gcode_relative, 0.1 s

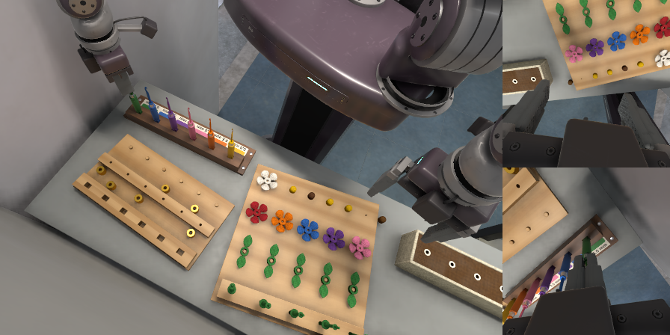R 357 -261 137, -3 1 -100, -22 -98 0, 5. L 208 312 246, 0 1 -100, 0 -100 -1, 94. Base. Camera 499 199 663, -36 -23 -91, -70 71 10

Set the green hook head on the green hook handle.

T1 G91 G1 X0.0 Y-0.2 Z-1.1 A0.0 B0.0 C0.0 S0.3
